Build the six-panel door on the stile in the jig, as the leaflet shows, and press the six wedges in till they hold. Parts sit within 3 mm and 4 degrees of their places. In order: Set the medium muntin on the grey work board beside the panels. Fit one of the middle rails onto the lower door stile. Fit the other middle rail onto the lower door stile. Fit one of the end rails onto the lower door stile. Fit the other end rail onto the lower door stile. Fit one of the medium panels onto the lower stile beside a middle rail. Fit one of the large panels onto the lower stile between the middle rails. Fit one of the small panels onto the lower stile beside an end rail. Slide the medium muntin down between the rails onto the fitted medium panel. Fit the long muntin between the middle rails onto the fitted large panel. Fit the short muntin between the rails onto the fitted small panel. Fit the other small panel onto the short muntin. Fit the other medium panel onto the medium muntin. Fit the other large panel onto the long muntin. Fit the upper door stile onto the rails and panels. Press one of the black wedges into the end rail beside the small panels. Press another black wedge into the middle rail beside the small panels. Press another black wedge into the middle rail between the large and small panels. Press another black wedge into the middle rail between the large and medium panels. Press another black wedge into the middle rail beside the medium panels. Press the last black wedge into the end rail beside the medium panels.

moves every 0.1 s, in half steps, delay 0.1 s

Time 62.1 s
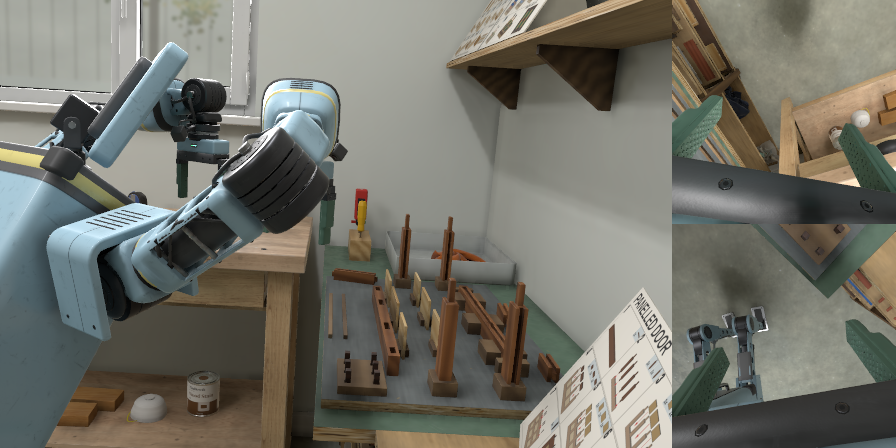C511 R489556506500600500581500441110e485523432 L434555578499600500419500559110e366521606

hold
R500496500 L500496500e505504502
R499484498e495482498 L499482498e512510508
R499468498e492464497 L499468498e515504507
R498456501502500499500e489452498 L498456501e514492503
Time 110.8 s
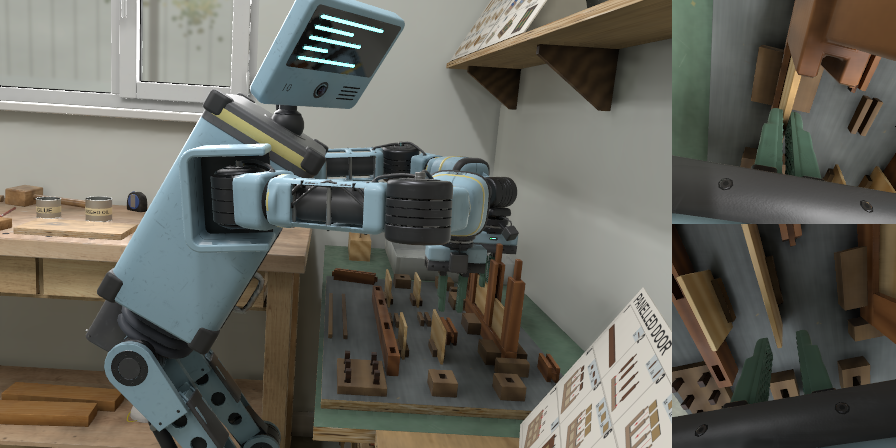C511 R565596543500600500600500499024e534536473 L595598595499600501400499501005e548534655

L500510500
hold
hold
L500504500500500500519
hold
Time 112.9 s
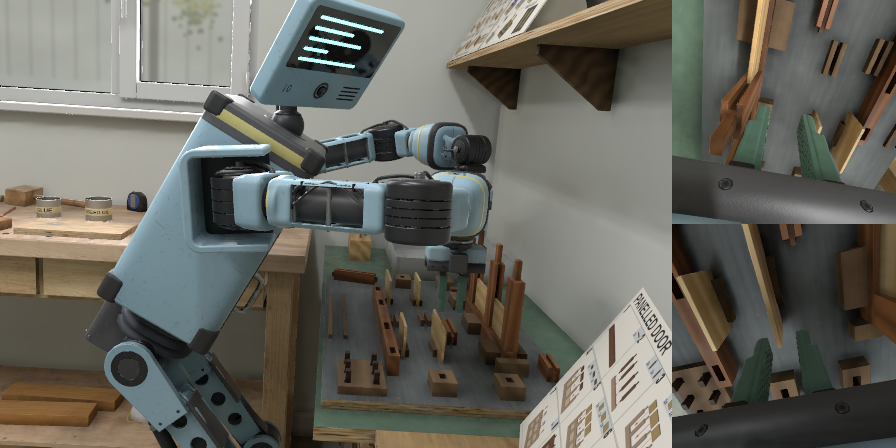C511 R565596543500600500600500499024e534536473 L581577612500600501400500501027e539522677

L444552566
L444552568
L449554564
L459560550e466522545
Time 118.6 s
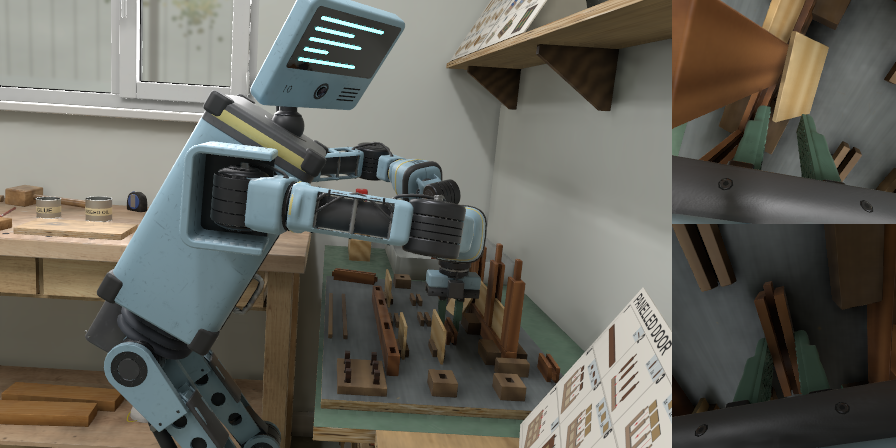C511 R572618577501600500600499499021e546548505 L586604625525596492405523481027e532537694

R500418500e500454494
R501408497e499454492
R505400496e497450493
R509404490e495452491
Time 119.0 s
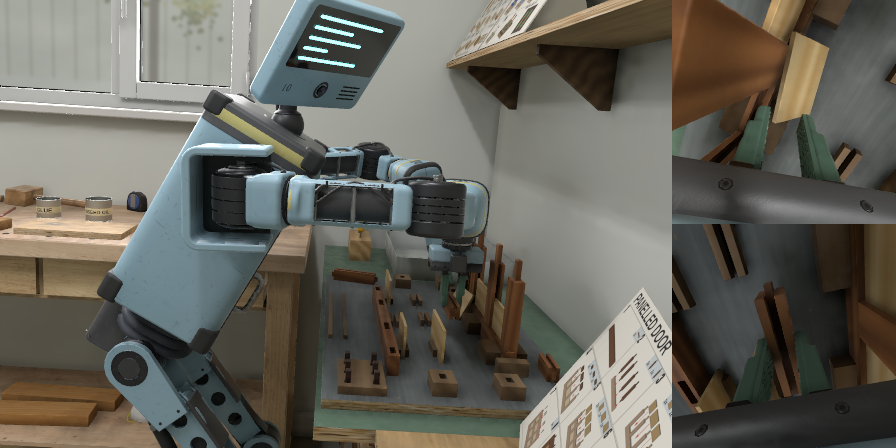C511 R573602576501600500600499499021e546538504 L586604625526596492405524481027e532537694

R520402484e493450492
R531408475e493452492
R539414468
R547420461
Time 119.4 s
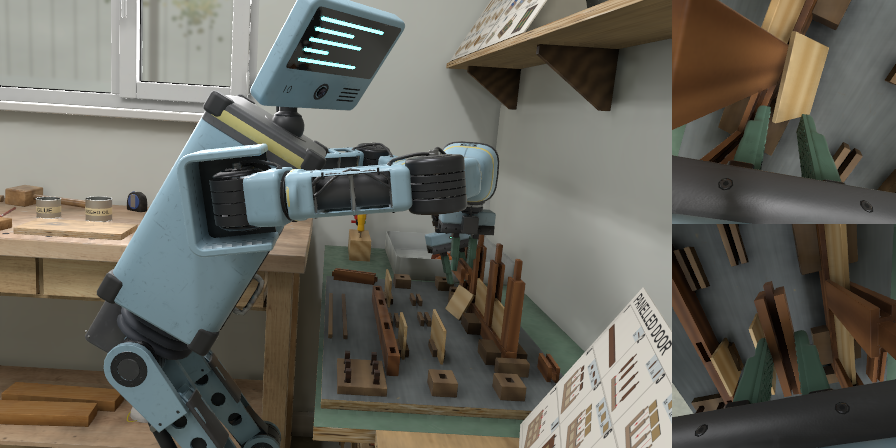C511 R577580573501600500600499499021e544527502 L586604625525596492405523481027e532537694

R551428455
R553434454
R548442458
R540464465e494480502
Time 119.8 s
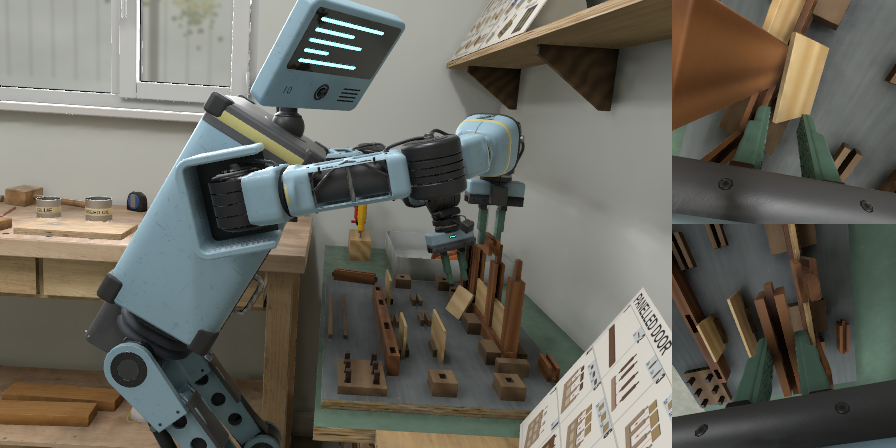C511 R588564563500600500600500499021e543521501 L586604625525596492405524481027e532537694

R532494473
R521518483
R510534492
R503524497
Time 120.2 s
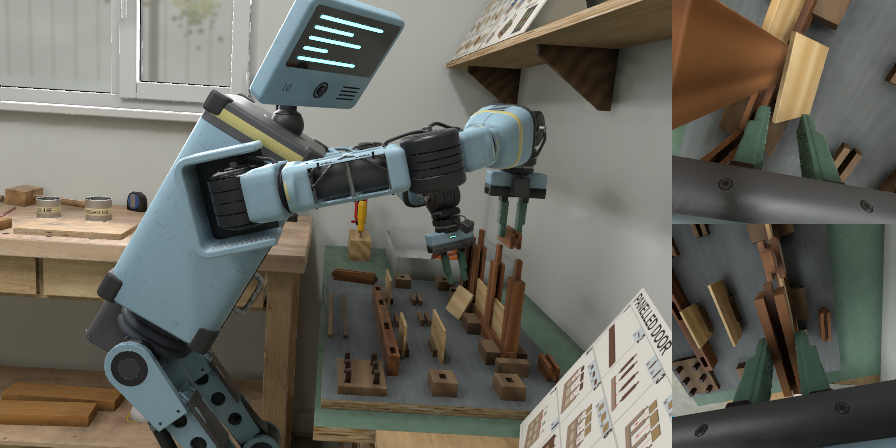C511 R595561557500600500600500499021e543520502 L586604625525596492405523481027e532537694

R500508500
hold
hold
L504514499
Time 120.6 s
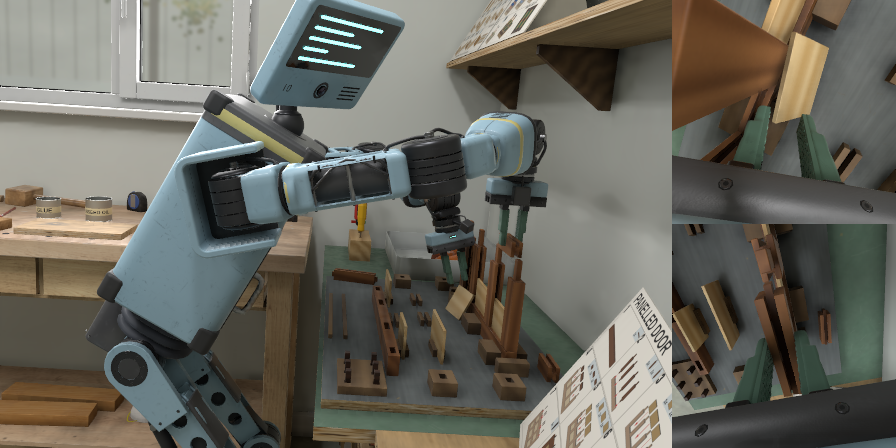C511 R595564557501600500600499499021e543521501 L586604625525596492405524481027e532537694

L507526497
L507532497
L507530497
L501520497
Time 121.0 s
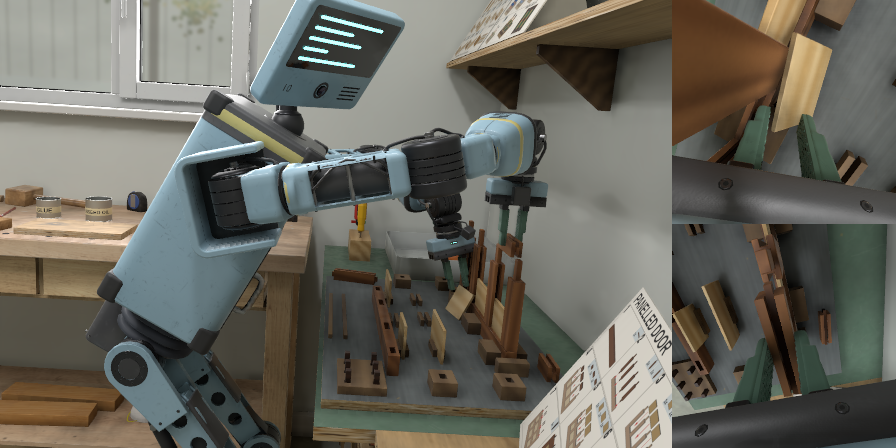C511 R595564557500600500600500499021e543521501 L587609624525596492405523481027e533539693

L495508498
L489500498
L484494497
L484492497
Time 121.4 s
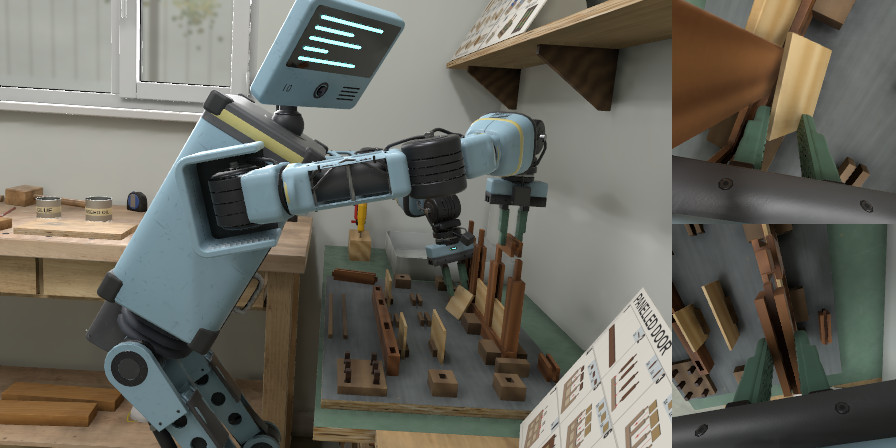C511 R595564557500600500600500499021e543521501 L586611624525596492405524481027e533540692

L484494497500500500487
L482496498502500499500
L482496498502498499500
L481496496504498499497
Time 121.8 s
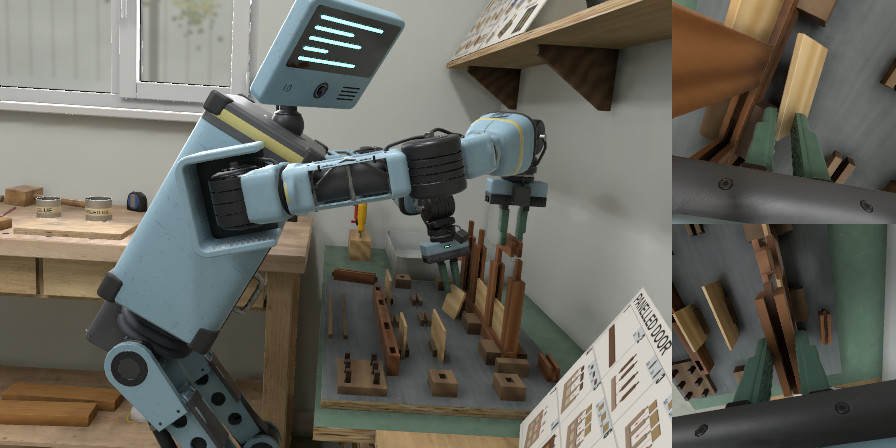C511 R595564557500600500600500499021e543521501 L582610623526596492405524481014e532540694

L481496496506498500500
L482496498e502488495
L485496499504500500500
L491498499
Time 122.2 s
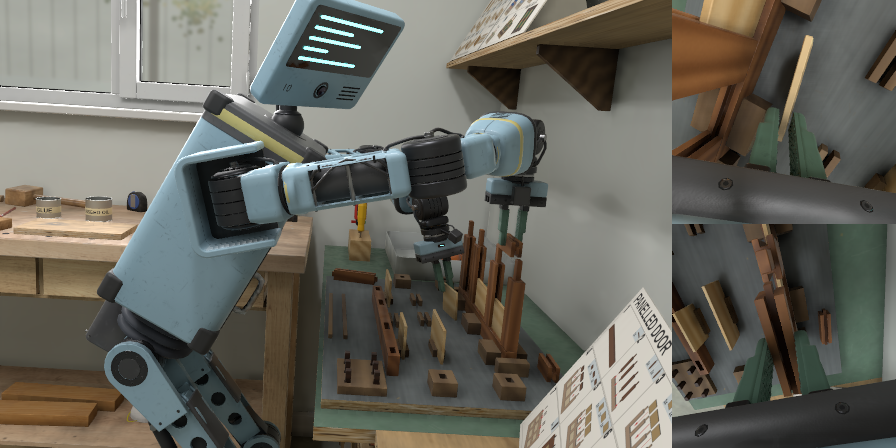C511 R595564557500600500600500499021e543521501 L578609623526596495405525481011e532538693

L497502499502500499500
L500500500500500500503
R500500500
hold
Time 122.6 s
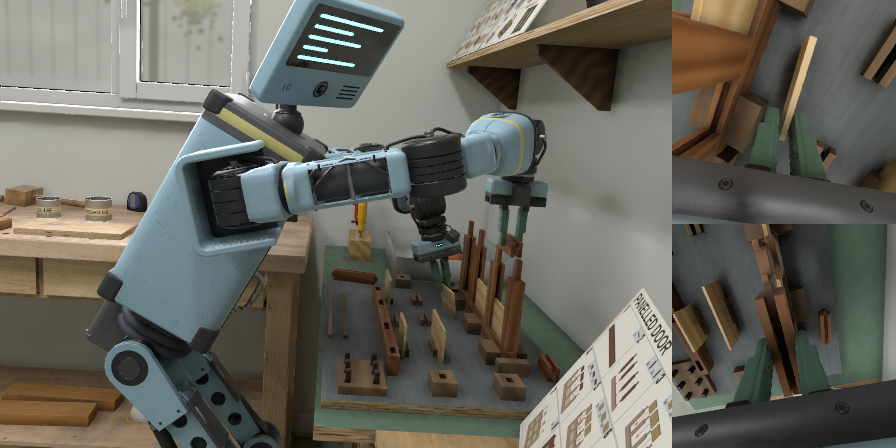C511 R595564557500600500600500499021e543521501 L577609622526596497405525481012e533538693

hold
hold
L501500491503500501500
L501500480505500502500
L503500475507502502500
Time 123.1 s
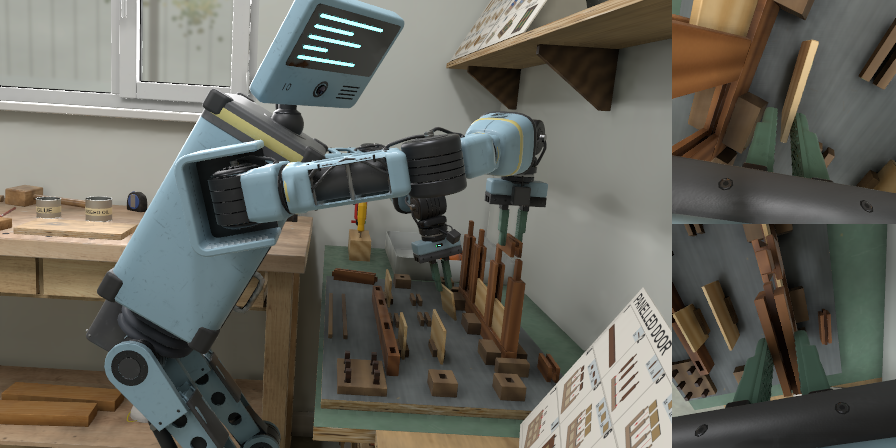C511 R595564557501600499600499499021e543521501 L577609621526597498405525482014e533537692

L505500479507502502500
L503500480505502502500
L503500480506500504500
L502500478506500504500
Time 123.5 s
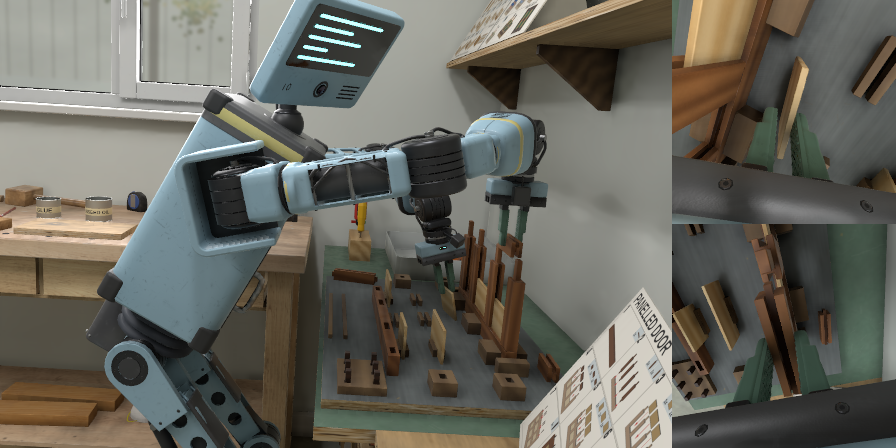C511 R595564557500600499600500499021e543521501 L578609617524597502404524484014e537537686

L503500480505502502500
L500500489
hold
L500500500
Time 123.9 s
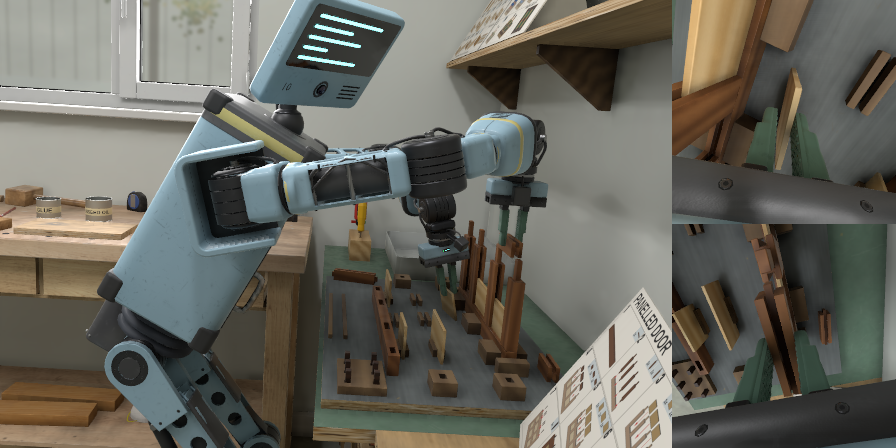C511 R595564557500600500600500499021e543521501 L578608613522597505404523486014e540537681

hold
hold
L500498496499496498500
L500498494500494496486
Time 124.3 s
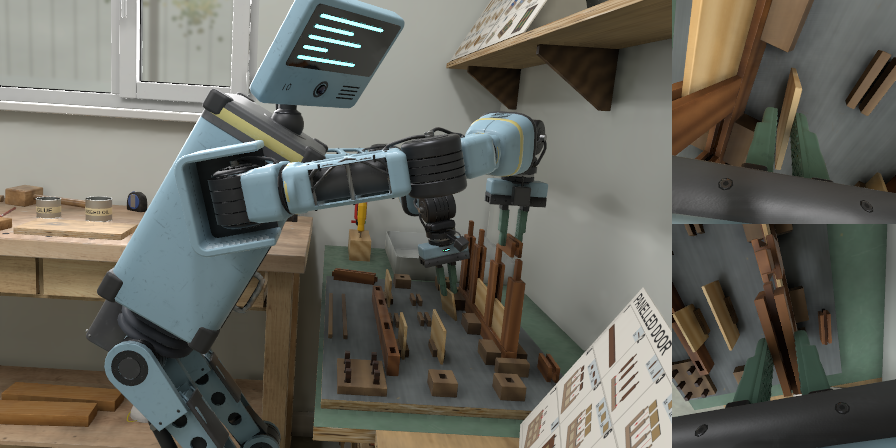C511 R595564557500600500600500499021e543521501 L578608613523597505404523485014e540537681

L496500495
hold
L498500501
hold
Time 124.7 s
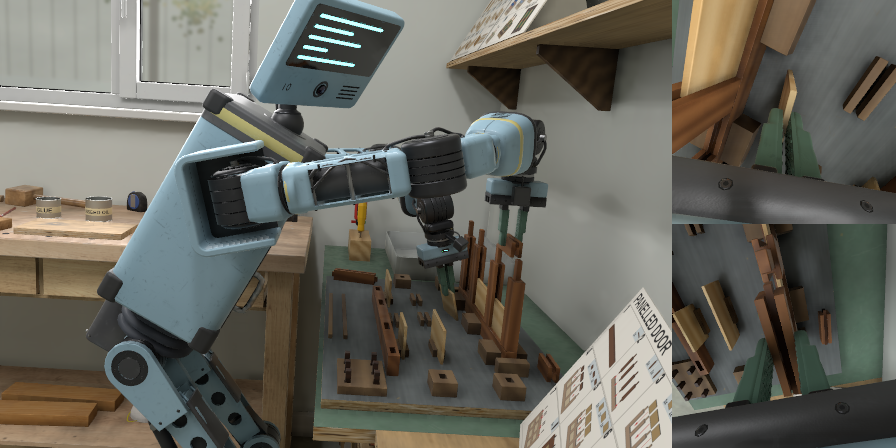C511 R595564557500600500600500499021e543521501 L578608612524597506405525483005e540537680

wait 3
L500496500
L500482500
L500464500
L500440500499502503500
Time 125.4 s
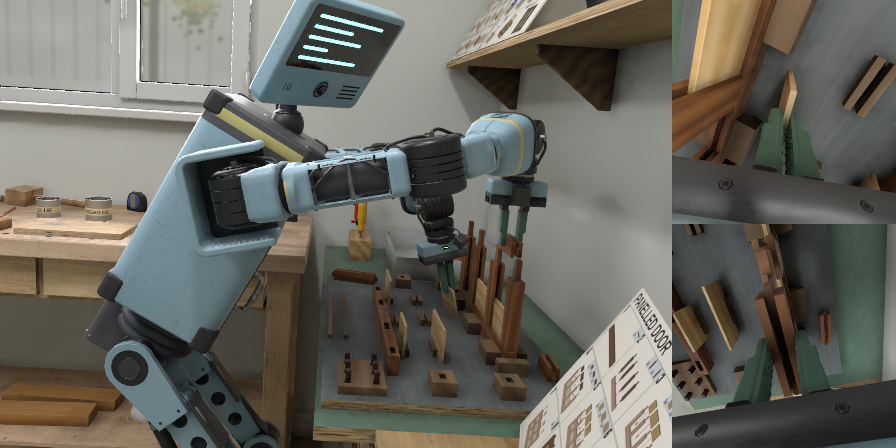C511 R595564557500600500600500499021e543521501 L578606612524597506405525483005e540536680

L499420498e493458505
L497410499500502504500e493450503
L497406499500504506500e490452502
L502402499500504504500e490452497
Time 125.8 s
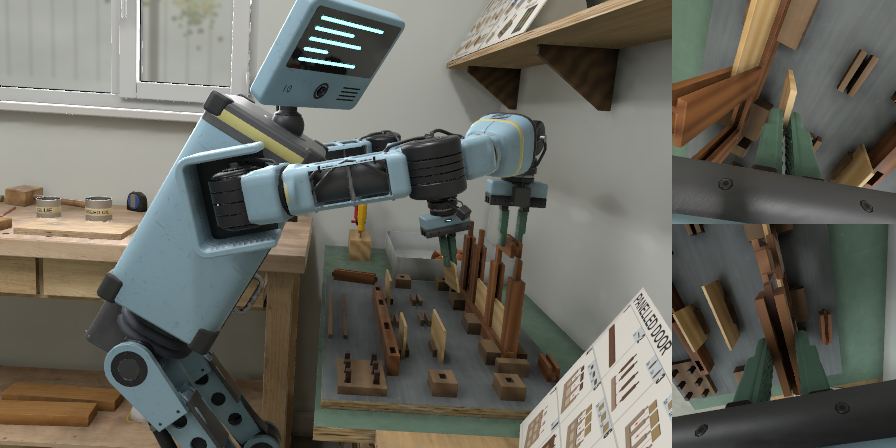C511 R595564557501600500600499499021e543522501 L578588612522597505404523485005e539528681

L500408500500504504500e490458497
L501406502500504504500e490458495
L507404506500504504500
L519412516499506509500
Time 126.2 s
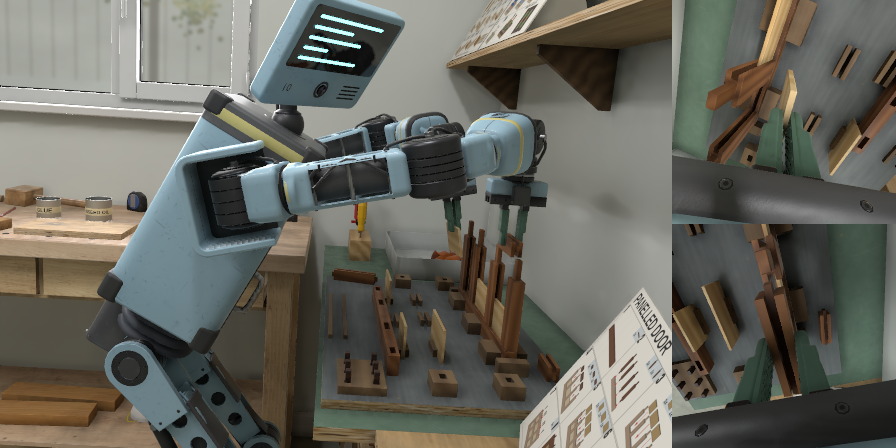C511 R595564557501600500600499499021e543521501 L578566612519598503403519487005e536518681

L534422528499508513500
L550442541499512515500
L558460551498514518500
L554480546498512518500
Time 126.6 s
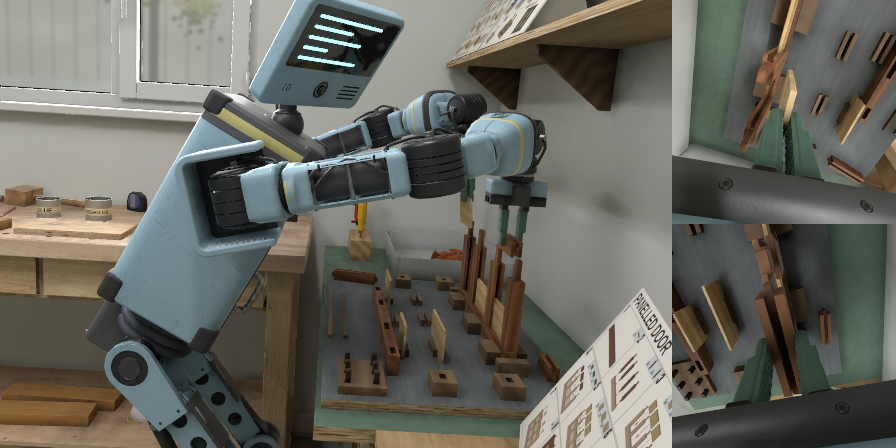C511 R595564557501600499600499499021e543521501 L587551620508600501401508495005e536513679

L544492537500510513500
L529506525500506506500
L516514513501502502500
L507512506
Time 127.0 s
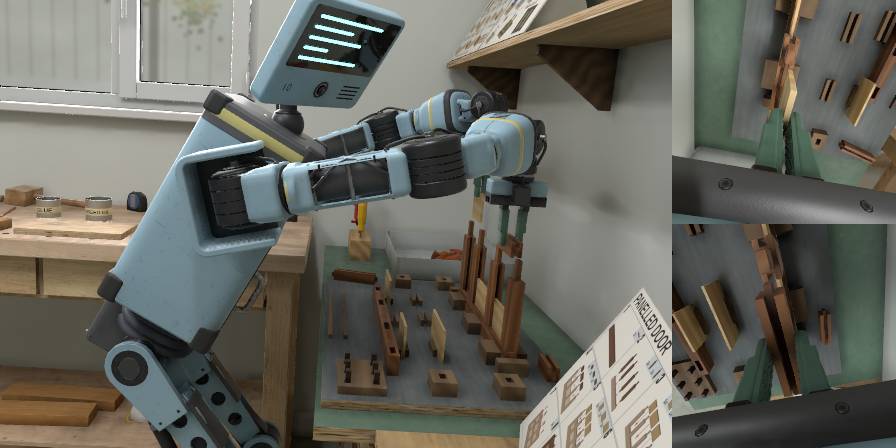C511 R595564557500600500600500499021e543521501 L595550627500600500400500501005e538514675

hold
hold
hold
L500514500
L500530500501500502500
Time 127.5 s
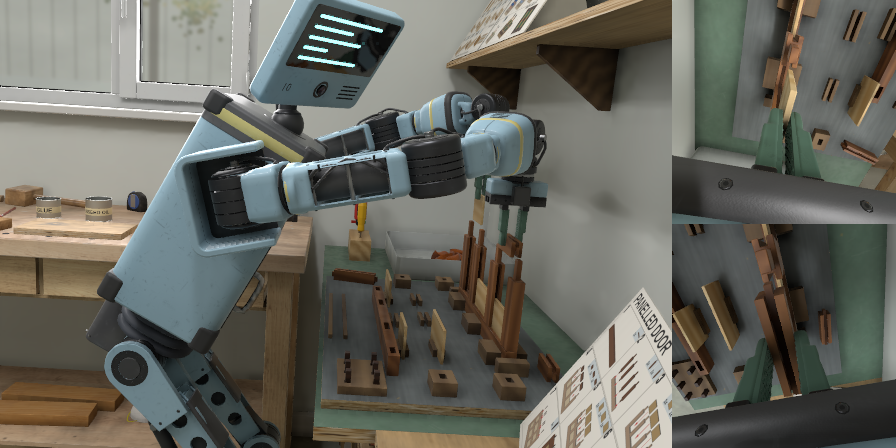C511 R595564557500600500600500499021e543521501 L596551627500600501400500501005e538515675

L500544500
L500550500
L500544500
L499534498
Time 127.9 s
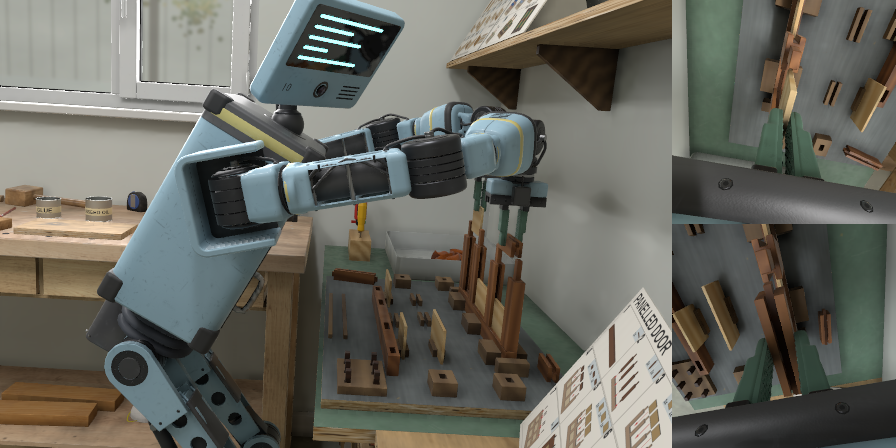C511 R595564557500600500600500499021e543521501 L596560627499600501400499501005e539519676

L499534498
L500544500
L500560500e500524511
L500574500e502526510
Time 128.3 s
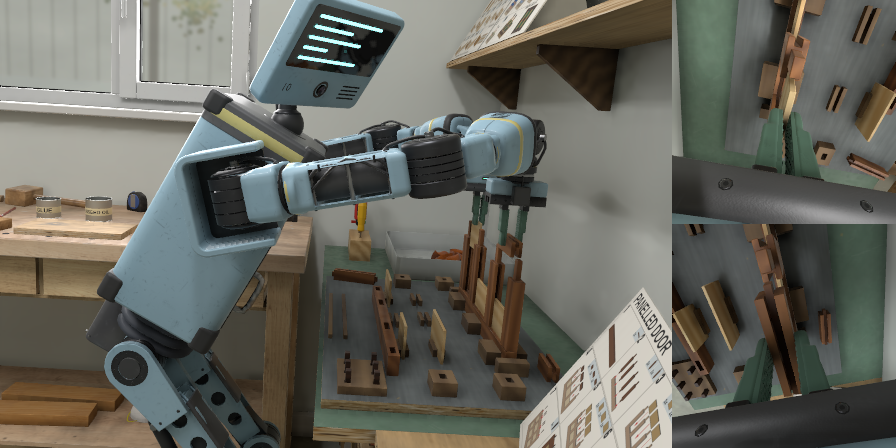C511 R595564557501600500600499499021e543521501 L595569627499600501400499501005e539523678

L500580500
L500580500
L498578501
L500570500
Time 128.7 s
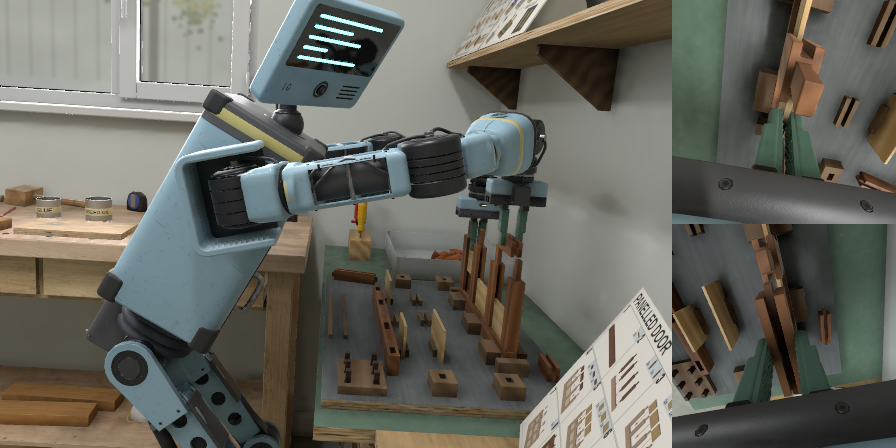C511 R595564557501600500600499499021e543521501 L595586627499600501400499501005e540530679

L500552500
L500534500
L501522502
L501518502
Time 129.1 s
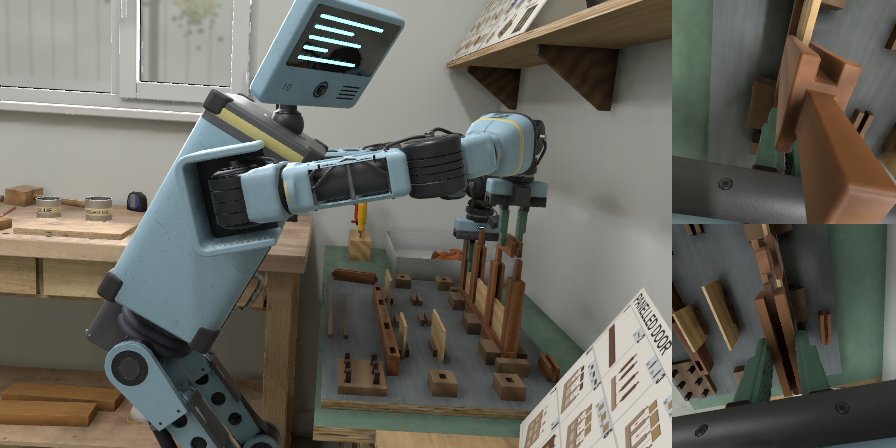C511 R595564557500600500600500499021e543521501 L595598627499600501400499501005e540536680

L498514501
hold
hold
hold
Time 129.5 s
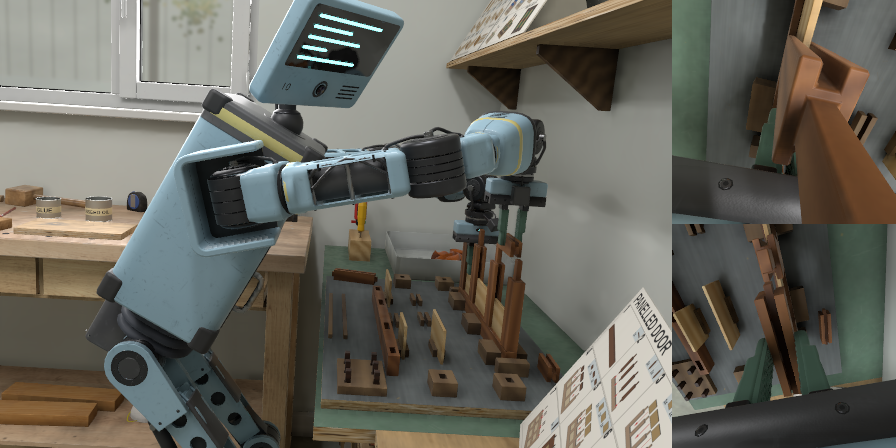C511 R595564557501600500600499499021e543521501 L595599627500600501400500501005e540537680

L500502500
L500496500500500500500
L500494500499500498500
hold
hold
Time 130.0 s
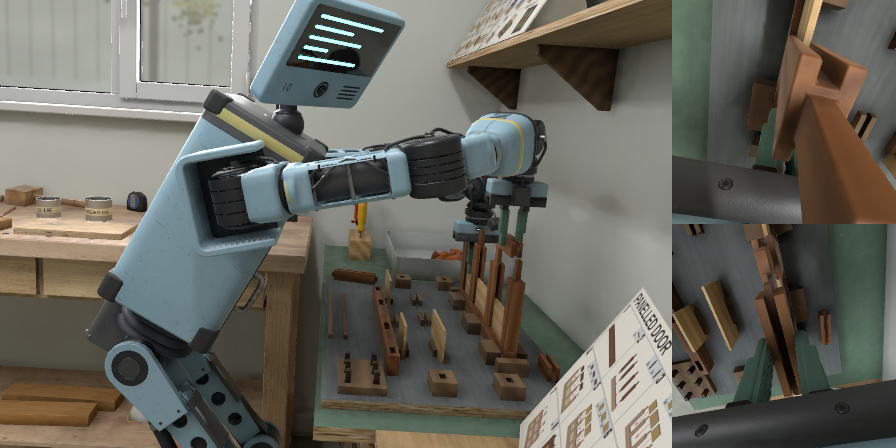C511 R595564557500600500600500499021e543521501 L595598627500600501400500501005e540536680

hold
L500504500501500502500
L500508500
L500510500
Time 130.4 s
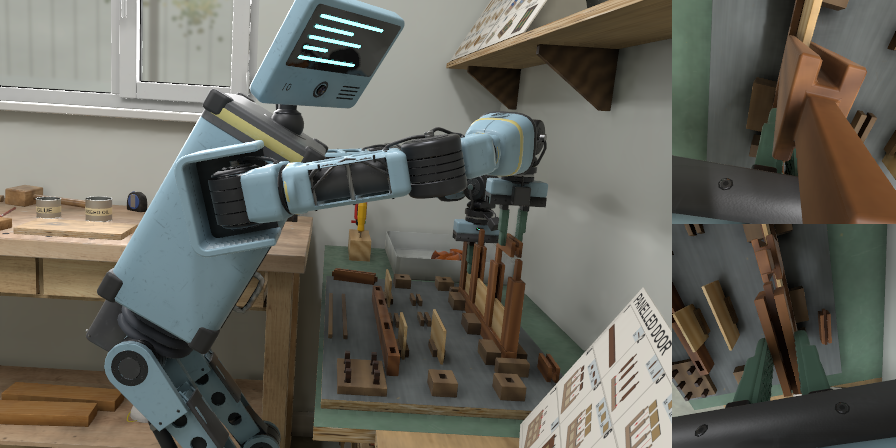C511 R595564557501600500600499499021e543521501 L595599627499600501400499501005e540536680

L500510500
hold
L500510500499500503500
hold
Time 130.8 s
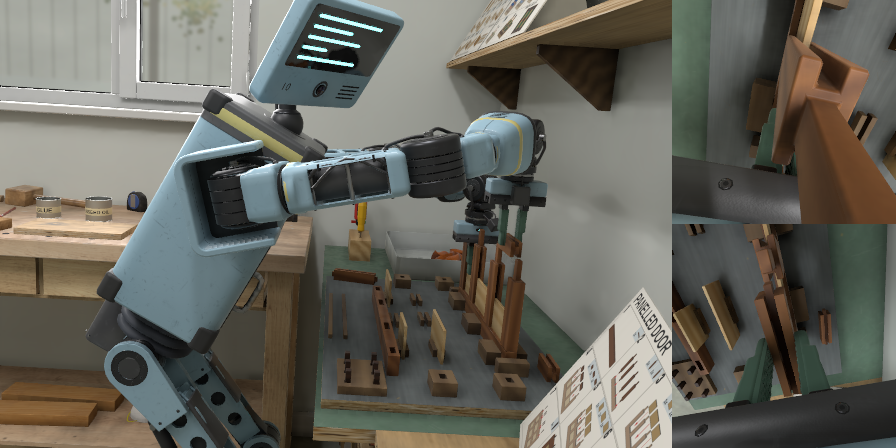C511 R595564557501600500600499499021e543521501 L595599627499600501400499501005e540537680

hold
R500512500 L500506500500500500500
R500526500 L500502500500500500519
R502540499
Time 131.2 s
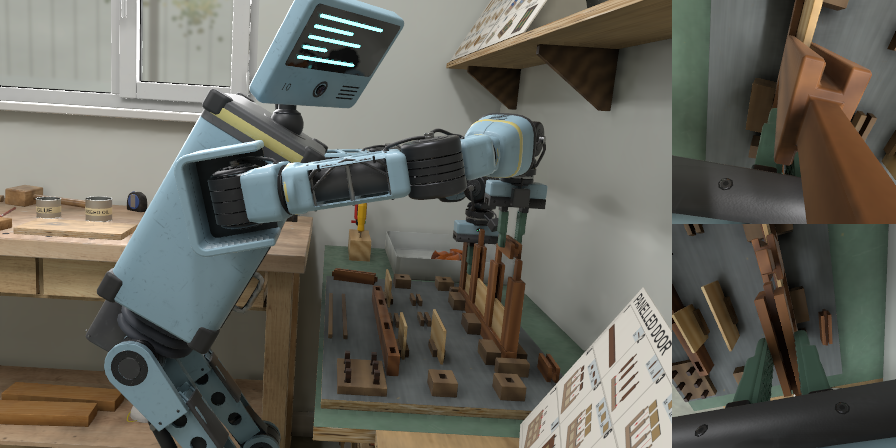C511 R595566557501600499600499499021e543522501 L595599627499600501400499501006e541537679

R503542501
R500536500
R498528501
R500522500
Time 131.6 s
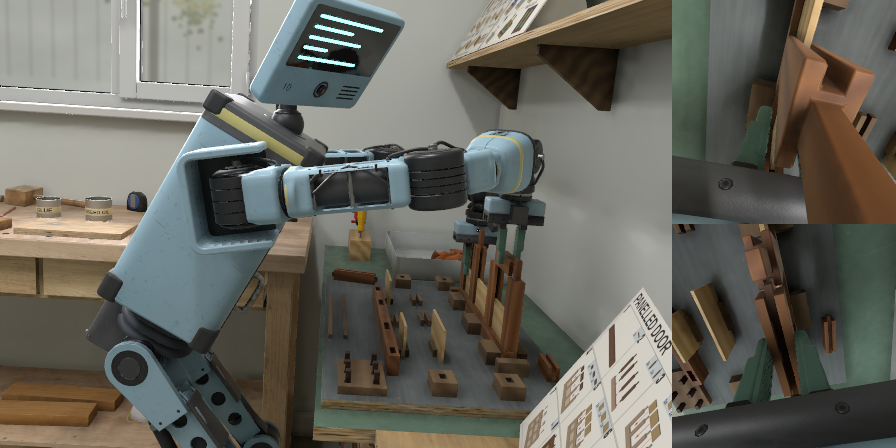C511 R595574557500600500600500499021e544526500 L595599627499600501400499501024e541537680

R500526500
R500538500
R500552500e503522497 L500496500500500500516
R500560500e504524499 L500480500
